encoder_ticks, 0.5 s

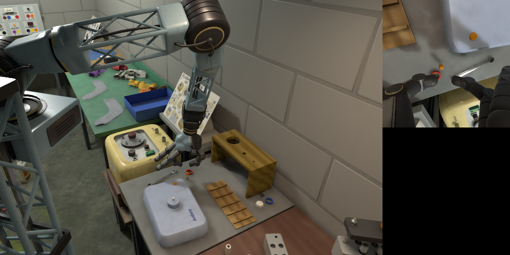R joints 66 73 33 104 -72 33 -97, 505 -394 75, -5 11 -99, -39 91 13, 28, tips 0 -30 157, 30 123 158, 0 21 160, -30 125 157. Torso joints 822. Camera -456 -644 878, 83 19 -52, 23 -97 0
2804,2884,2421,3234,1226,2424,947,28,0,-30,157,30,123,158,0,21,160,-30,125,157,822

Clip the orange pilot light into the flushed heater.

2812,2900,2409,3218,1223,2411,937,20,0,-25,157,30,124,157,0,19,159,-30,124,158,822
